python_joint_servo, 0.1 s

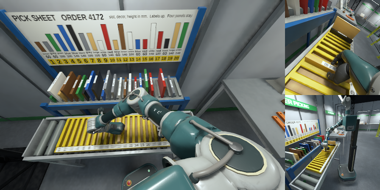R joints 62 -1 -116 64 -110 96 14, 442 -6 830, 17 -8 -98, -40 -92 1, 15, tips 15 26 124, 15 68 125, 7 44 70, -10 41 61, -22 39 56. Torso joints 864. Base. Head -26 52. Camera 122 -34 1579, 55 -27 -79, -44 -90 0
arm.servo_j([1.082, -0.018, -2.019, 1.116, -1.921, 1.674, 0.251])
arm.gripper.move(0.015)
arm.move_thumb(0.015, 0.026, 0.124)
arm.move_index(0.015, 0.068, 0.125)
arm.move_middle(0.007, 0.044, 0.070)
arm.move_ring(-0.010, 0.041, 0.061)
arm.move_little(-0.022, 0.039, 0.056)
torso.move(0.864)
base.move(0.000, 0.000, 0.000)
head.move(-0.455, 0.909)

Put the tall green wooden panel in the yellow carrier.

arm.servo_j([1.085, -0.016, -2.018, 1.121, -1.920, 1.677, 0.253])
arm.move_thumb(0.016, 0.026, 0.124)
arm.move_index(0.016, 0.067, 0.125)
arm.move_middle(0.006, 0.043, 0.074)
arm.move_ring(-0.010, 0.040, 0.066)
arm.move_little(-0.022, 0.040, 0.058)
head.move(-0.452, 0.907)
